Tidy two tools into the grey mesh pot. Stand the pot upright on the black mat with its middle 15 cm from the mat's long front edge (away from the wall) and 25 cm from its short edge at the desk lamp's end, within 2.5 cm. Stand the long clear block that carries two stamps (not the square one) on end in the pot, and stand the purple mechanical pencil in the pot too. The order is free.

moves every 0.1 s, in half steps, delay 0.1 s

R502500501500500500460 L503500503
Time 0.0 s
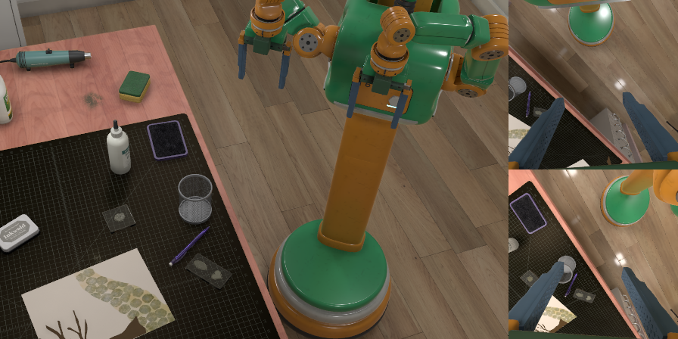C549 R522756534500600501596500471080e516709583 L578745499500600500596500471080e626698509

R500502500499508502460
R498506499496520502464
R491516495494528501500
R482528490493532502500
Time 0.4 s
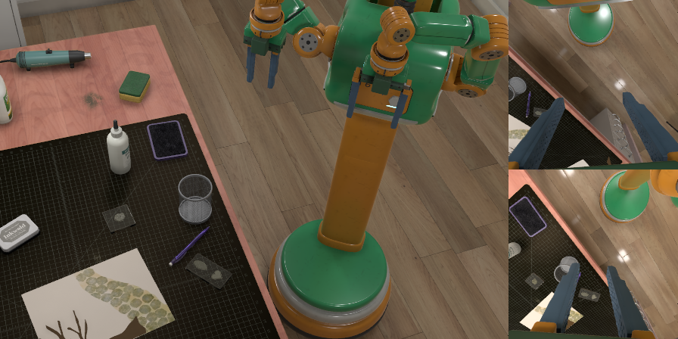C549 R521757534500600499592500461036e516709584 L578745499500600500596500471080e626698509

R473540485495534503500
R466548482495534503500
R460558480493534505500e491506495
R455564476495534506500
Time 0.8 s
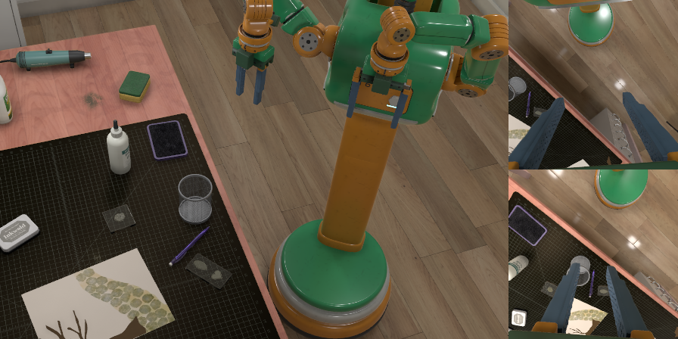C549 R513769530497600495577499437036e513711584 L578745499500600500596500471080e626698509

R454568474495534506500
R451572475494534508500
R449576473494534508500
R449576473494534508500
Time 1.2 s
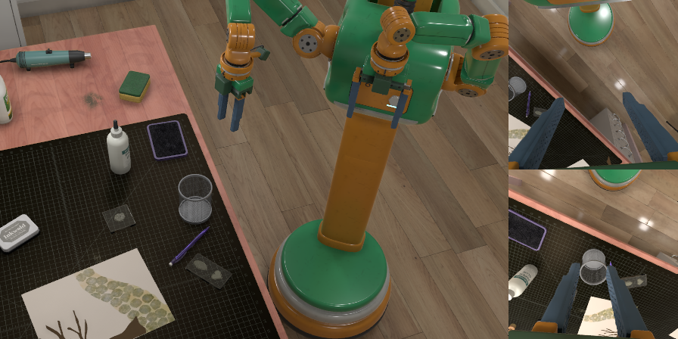C549 R502785524491599494558500419036e508714578 L578745499500600500596500471080e626698509

R451574475495534509500
R454572477496534507500
R460566480496534507500
R467562483495534509500
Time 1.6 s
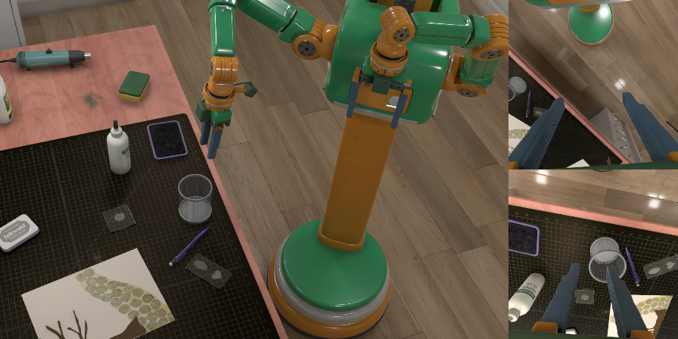C549 R492802519486599495536501407036e502719568 L578745499500600500596500471080e627697509

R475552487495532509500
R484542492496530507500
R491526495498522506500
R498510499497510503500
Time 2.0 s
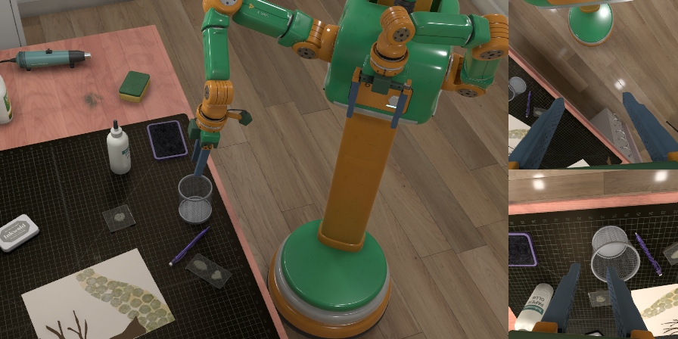C549 R487811517480598498515501401036e500724561 L578745499500600500596500471080e627697509

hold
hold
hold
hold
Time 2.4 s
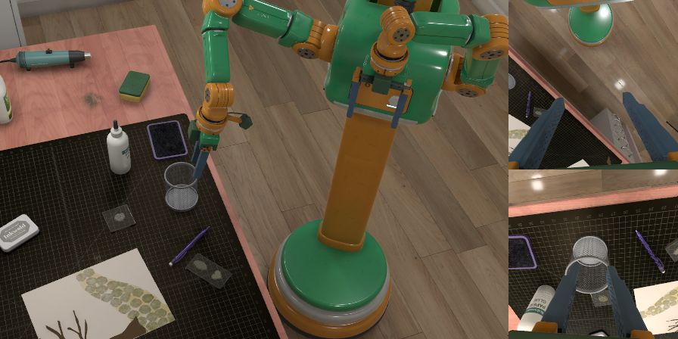C549 R487811517479598497514500401036e500724561 L578745499500600500596500471080e627697509

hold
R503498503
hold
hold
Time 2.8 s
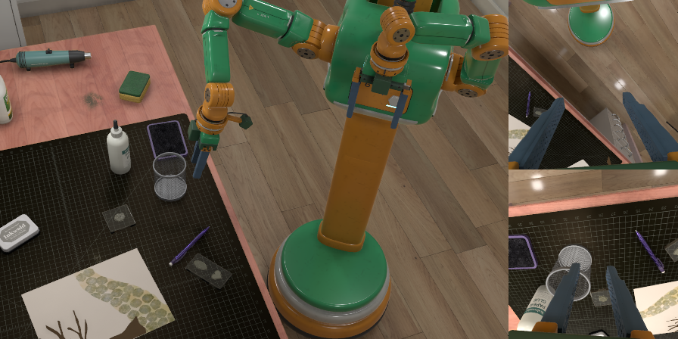C549 R487811518479598497514500401036e500724562 L578745499500600500596500471080e626698509

R502498501500502500500
R499496504501512496500
R495494509501522493500
R489490517499528492500
R482486524499530492500
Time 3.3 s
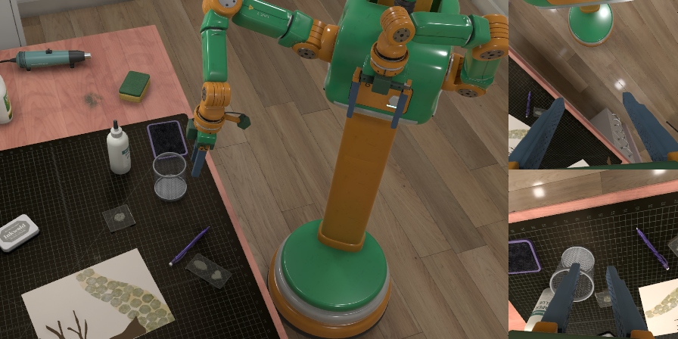C549 R486810519483599500502500400036e500724563 L578745499500600500596500471080e626698509

R480484530499532492500e503496521
R478484536499532492500
R476488535499532492500
R476492535498532490500
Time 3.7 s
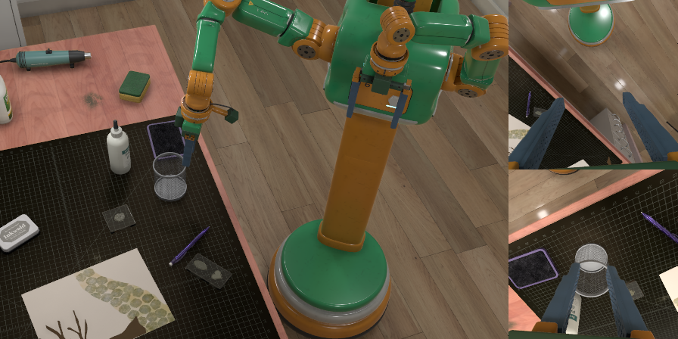C549 R481807525490600502478499402036e500724568 L578745499500600500596500471080e627698509

R477500533498532490500
R481510529498532493500
R488522521498528493500
R494526513497524495500
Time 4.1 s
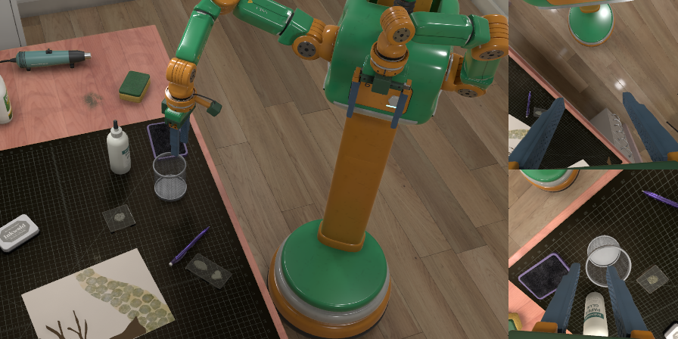C549 R476809532498600501455500411036e500726571 L578745499500600500596500471080e627698509

R499516507498516499500
R502504501
hold
hold
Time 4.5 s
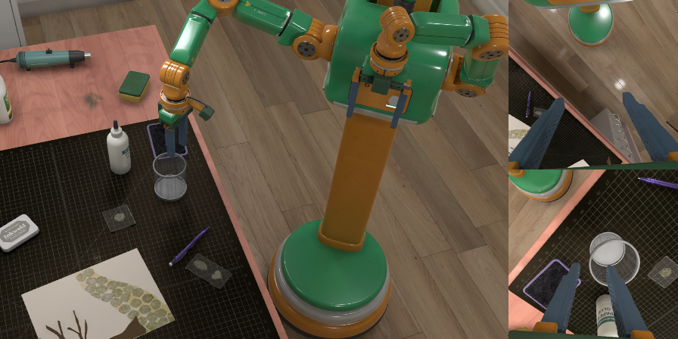C549 R475812533500600500447500415036e499728571 L578745499500600500596500471080e627698509

R506516502
R507534504 L502500501
R507538504
R504532501500500500500
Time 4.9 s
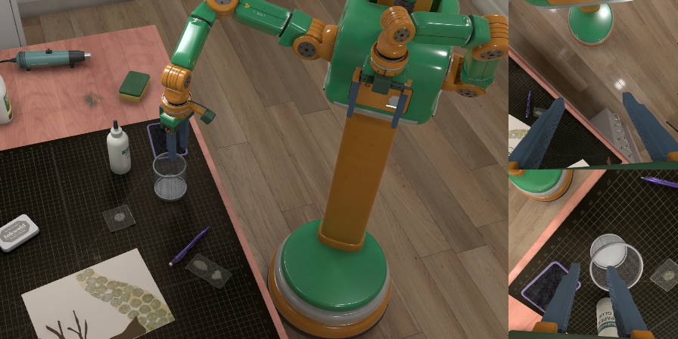C549 R476816533500600500447500415036e499730571 L578745499500600500596500471080e626698509

R502524501
R503516503
R503508503
hold
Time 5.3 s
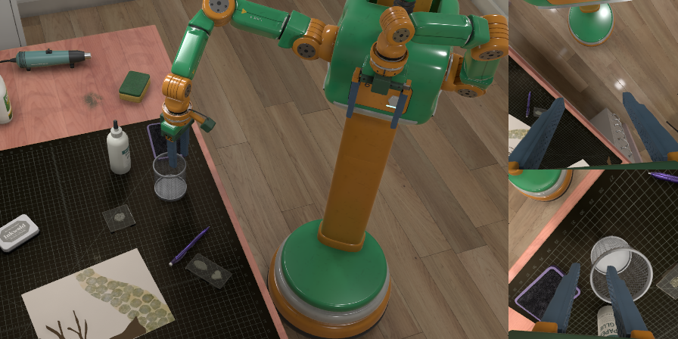C549 R476822533500600500447500415036e498734571 L577745499500600500596500471080e626698509

hold
R502498501500500500464
hold
hold
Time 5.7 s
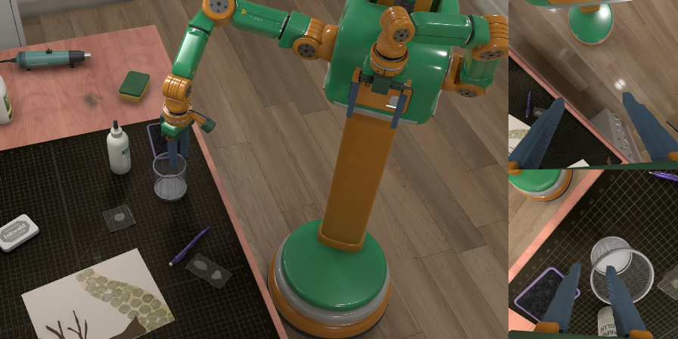C549 R476822533500600500447500415013e498734571 L577745499500600500596500471080e626698509

hold
hold
hold
R502480501
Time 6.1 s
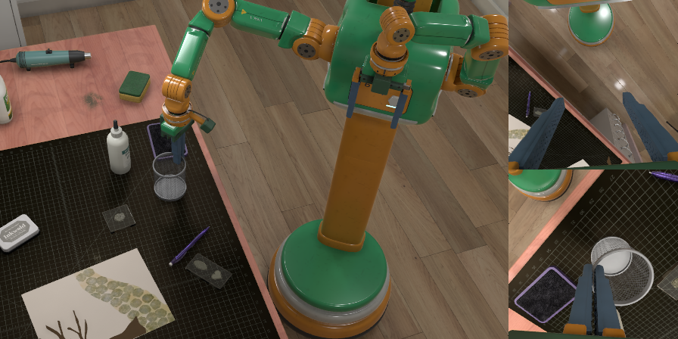C549 R476822533500600500447500415003e498734571 L577745499500600500596500471080e626698509

R496464499
R475466492
R457480485
R463506488e490546487
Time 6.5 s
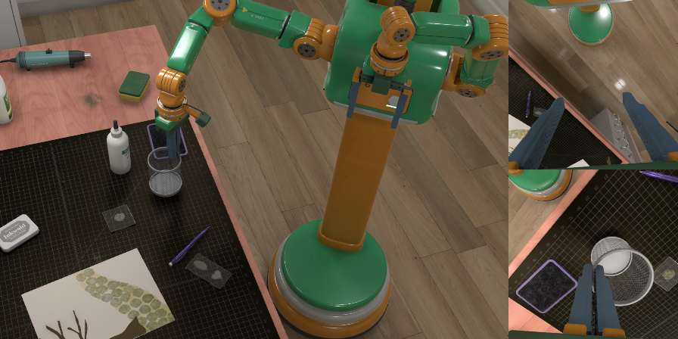C549 R471816531501600500447501415003e497736570 L578745499500600500596500471080e626698509

R475526495e493530481
R487528497
R497522497
R503512500
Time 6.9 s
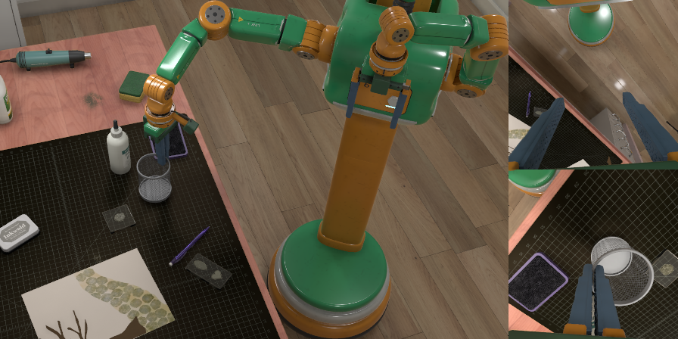C549 R467821530500600501447501415003e496739566 L577745499500600500596500471080e626698509

hold
hold
hold
R503500503500500500527
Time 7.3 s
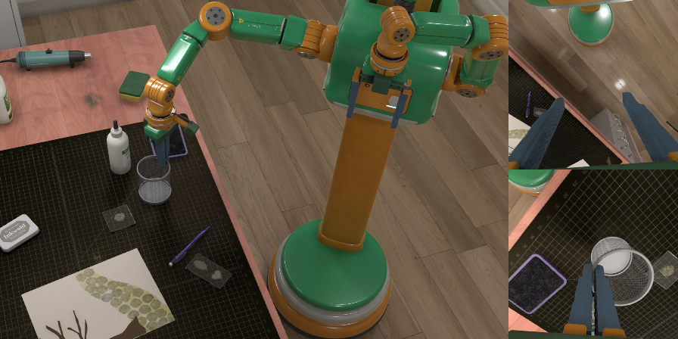C549 R467822530500600500447500415003e496740566 L577745499500600500596500471080e626698509

hold
hold
hold
hold
R505478504
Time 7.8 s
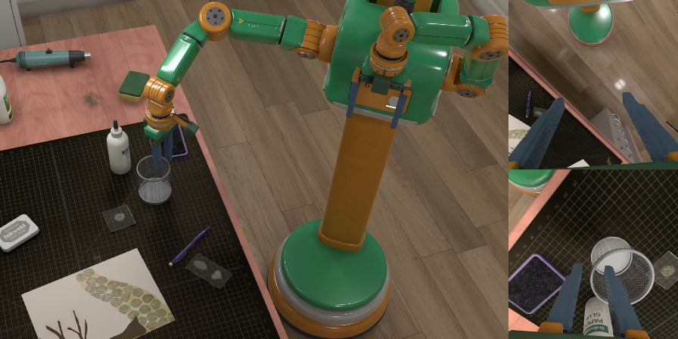C549 R467822530500600500447500415030e496740566 L577745499500600500596500471080e626698509

R505456507498502499500
R513458513497506497500e504494527
R520474519497510495500e506474521
R525482523496512492500e508462515
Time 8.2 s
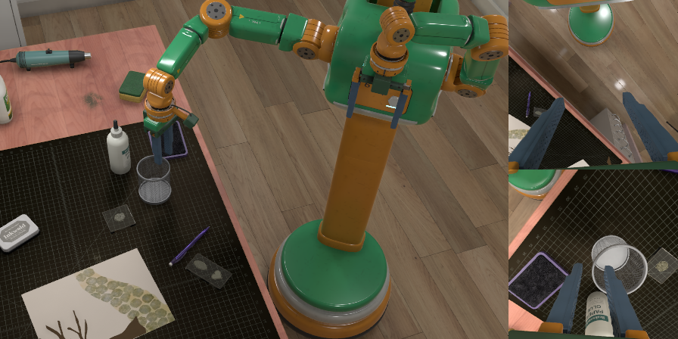C549 R468815531502600498444499417030e497737571 L577745499500600500596500471080e626698509

R525484523495516491500
R530482517493522489500
R539482509489526485470
R542484493486530486500
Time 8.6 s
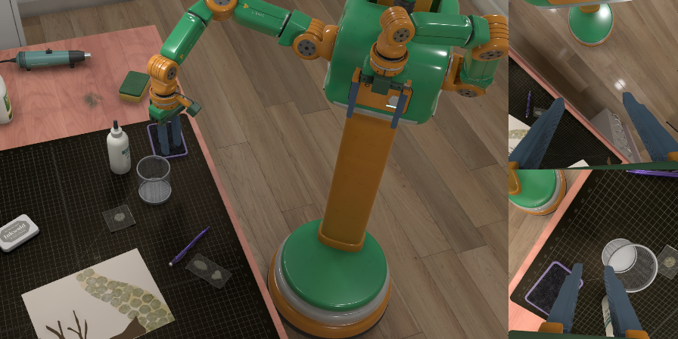C549 R474812535508599492433500426029e500728575 L577745499500600500596500471080e626698509

R541488479486530486500
R539496462484530484500
R538500448483530486500
R532504436482530487500
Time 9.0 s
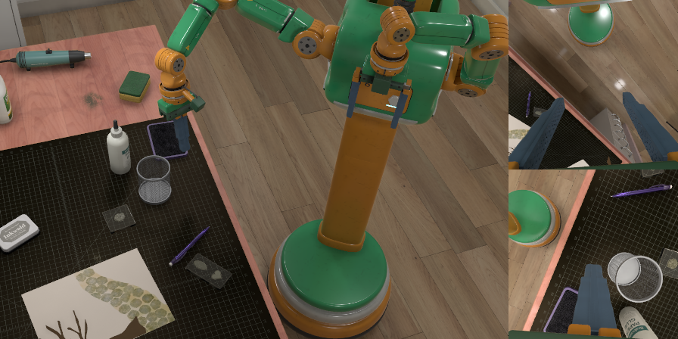C549 R481810530514597480419500441000e501726577 L578745499500600500596500471080e626698509

R529510428481530489500
R525514420481530492500
R522516411481530492500
R517520405480530493500
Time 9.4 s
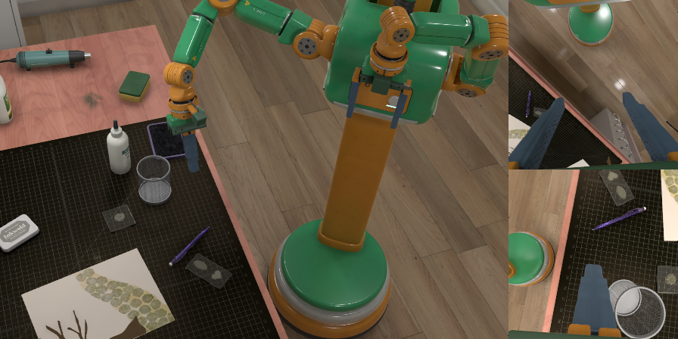C549 R488813512515591462407500464000e498733573 L577745499500600500596500471080e626698509

R515526401478530495500
R505528400477532496500
R494528401477534496500
R487532400476536498500
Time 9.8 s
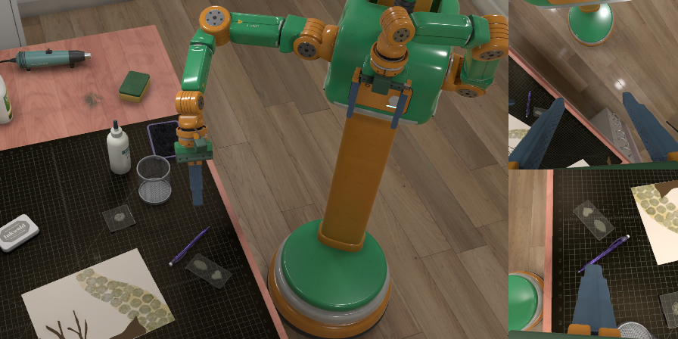C549 R490818493509585448401500483000e497752571 L577745499500600500596500471080e626698509

R485534402476534501500
R480536408479532503500
R475538417479532503500
R474534434481528505500
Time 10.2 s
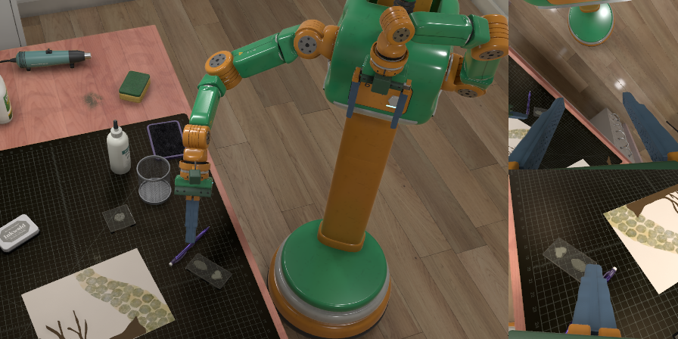C549 R486826469494574433401501510000e505776556 L578745499500600500596500471080e626698509

R476528454485524506500
R485516474492514504500
R495506493497506503500
hold
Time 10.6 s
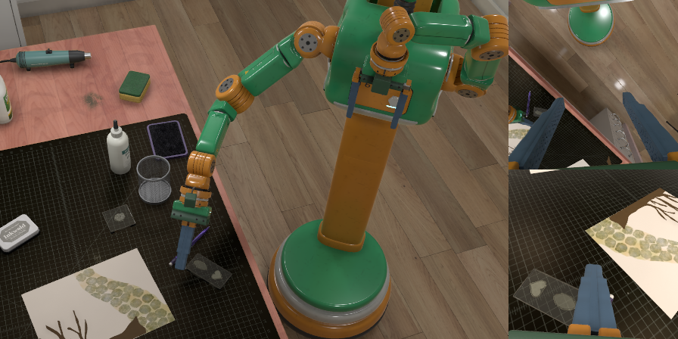C549 R482831459483567428403501523000e510779549 L577745499500600500596500471080e626698509

hold
R500518503
R500534503
R502532501
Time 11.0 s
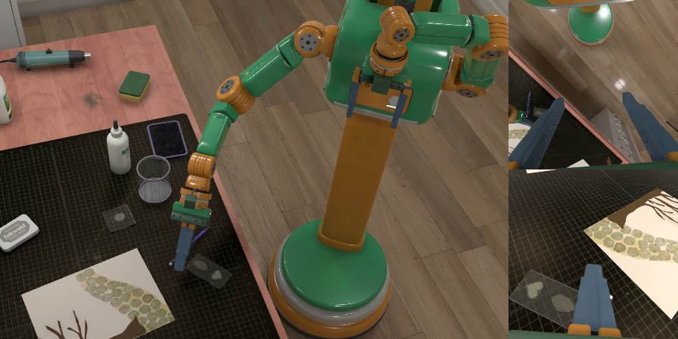C549 R481834460482567428403500524000e511781548 L577745499500600500596500471080e626698509

R503526505
R512514517
R523504532
R528498541
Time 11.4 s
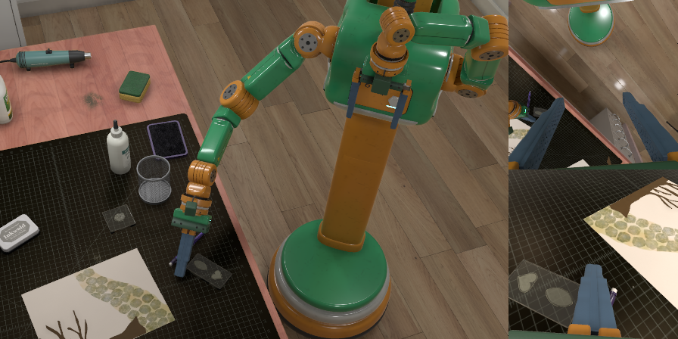C549 R483839462482567428403500524000e512782551 L577745499500600500596500471080e626698509

R531498544
R528500539
R524498533
R516484521503494500500
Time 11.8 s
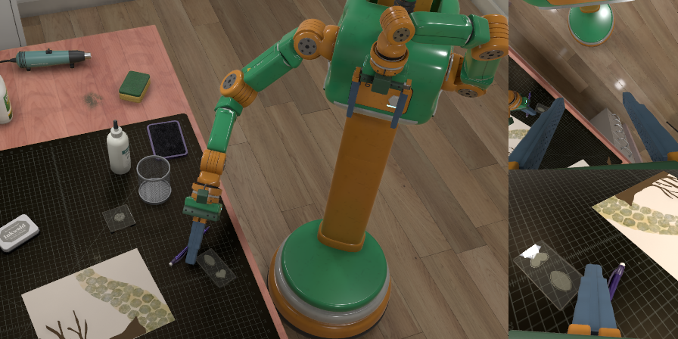C549 R489839471482567428403500524000e512784562 L578745499500600500596500471080e626698509

R511472509506486499500
R509468508508476499500
R511470512511468499540
R511476515514466499540
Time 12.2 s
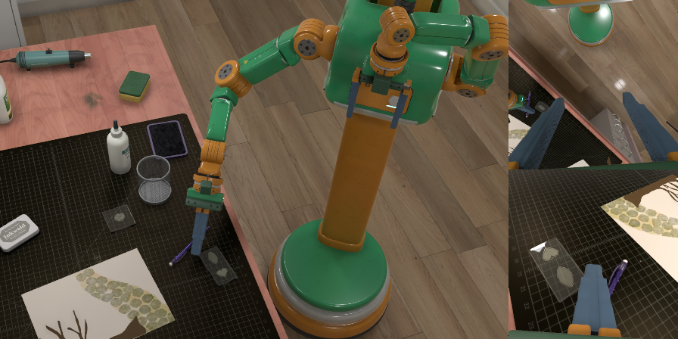C549 R491833473492571430401499511000e505775563 L577745499500600500596500471080e626698509

R514482514513464500540
R516486516513464500536
R517490517513464500500
R517496517512464502500
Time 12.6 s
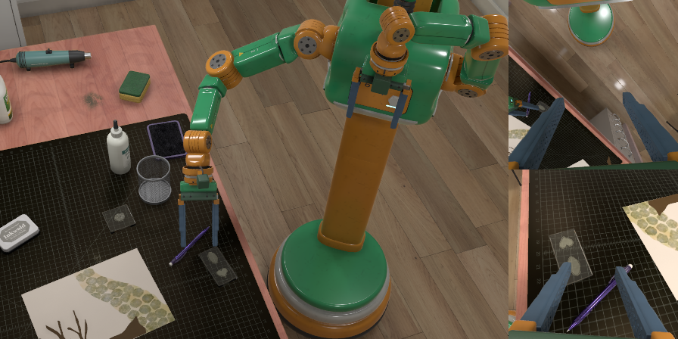C549 R493830477509578438401500485068e502771561 L577745499500600500596500471080e626698509

R517500517512464505500
R514504514512464505500
R511508512512466505500
R508510509511468506500
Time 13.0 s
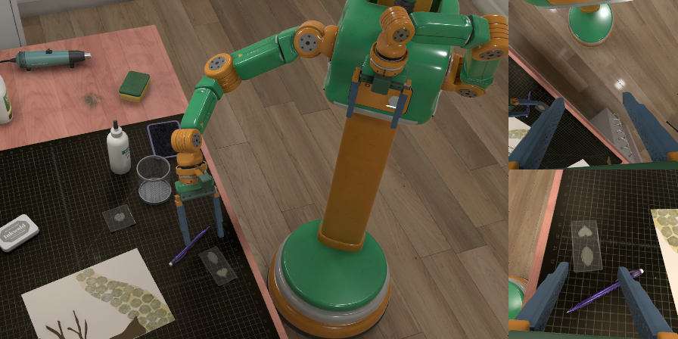C549 R496831480523583449409500458068e502770555 L577745499500600500596500471080e626698509

R506508505509472508500
R505506504506482505500
hold
R503498503500500500500
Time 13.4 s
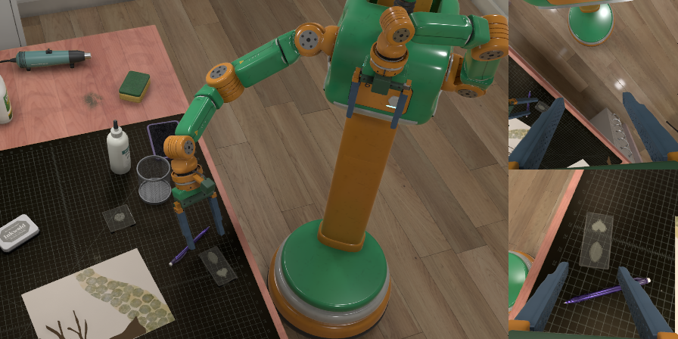C549 R496832480528587459418500443068e503770549 L577745499500600500596500471080e626698509

hold
R502500501500502500500
R504504493500506500500
R506510487500510500500
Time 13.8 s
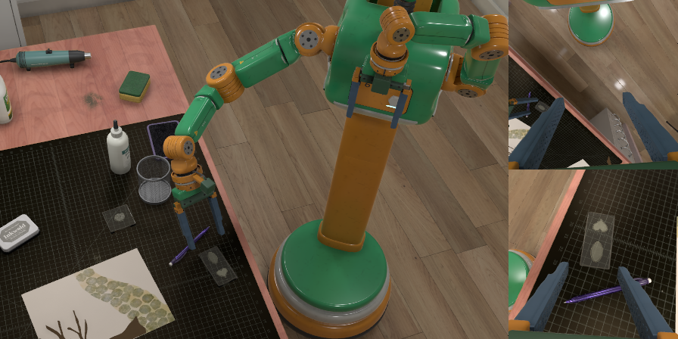C549 R496833480528587459417500444068e504771549 L577745499500600500596500471080e626698509

R505522491500508500500
R504530498500504500500
R502526501
R503520503
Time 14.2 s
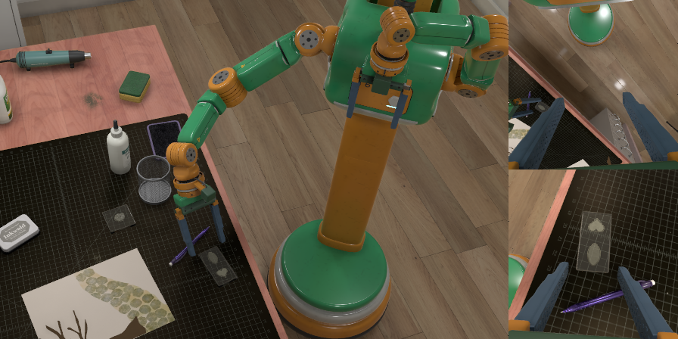C549 R497838478526587458415501448068e506773547 L577745499500600500596500471080e626698509

hold
R503502503
hold
R502498501500500500460
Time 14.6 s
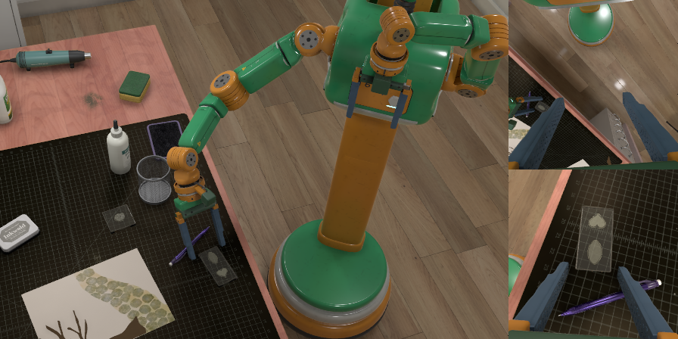C549 R497840478526587457415500448068e506773546 L577745499500600500596500471080e626698509

R502498501500500500460
R503498503499500502460
R503498503499500502460
R503498503500500500490
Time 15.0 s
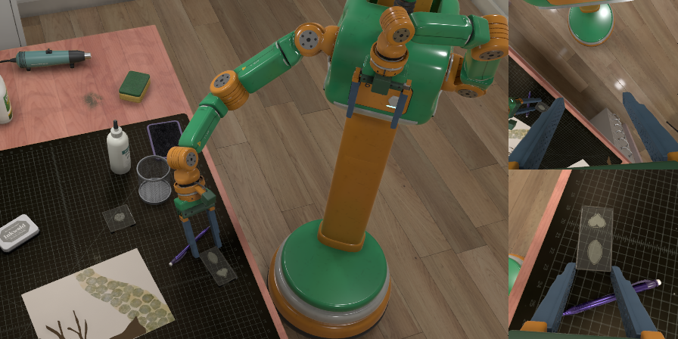C549 R497840478526587457415500448048e506773547 L577745499500600500596500471080e626698509

R503498500500500500490
R503498500500500500490
hold
hold
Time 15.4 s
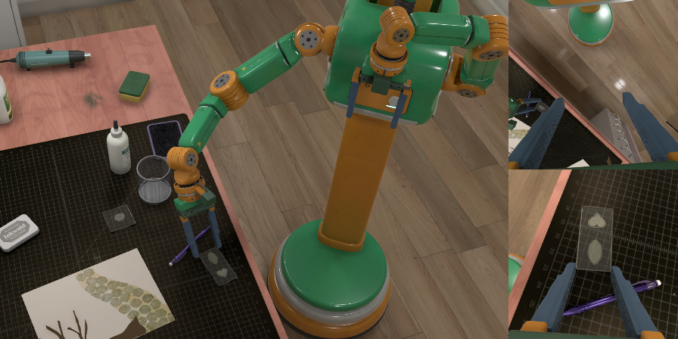C549 R497840478526587457415500448048e506773546 L577745499500600500596500471080e626698509

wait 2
R503480503505500504500
R502458504511498506500
R497438510518494510500
R492428519526492516500
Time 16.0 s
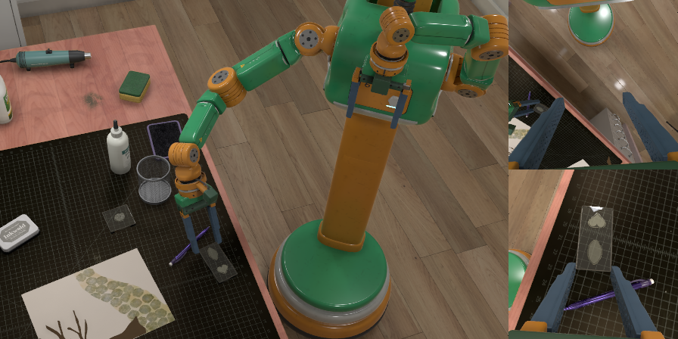C549 R496832479522591465416500446048e504769546 L577745499500600500596500471080e626698509

R481426529529494519500
R475426536529494519500
R469430544530494520500
R465434552529492521500
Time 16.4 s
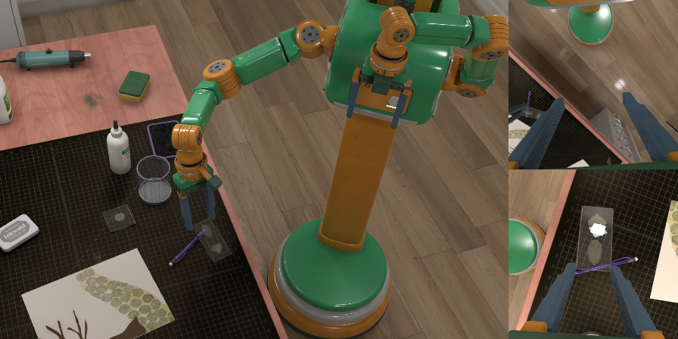C549 R490816486509599487418500443048e501760543 L577745499500600500596500471080e626698509

R461436556529492521500
R457440561529494521500
R453446563529494521500
R453450563529494521500e495466496
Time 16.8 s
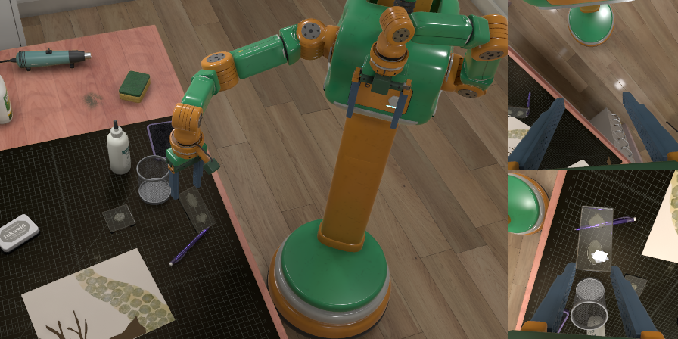C549 R480803499493599508421499438048e500753542 L577745499500600500596500471080e626698509

R455454564530494523500e495462503
R452456564529492524500e493464505
R454462561528492523500e495476509
R457468558528494523500e495482509
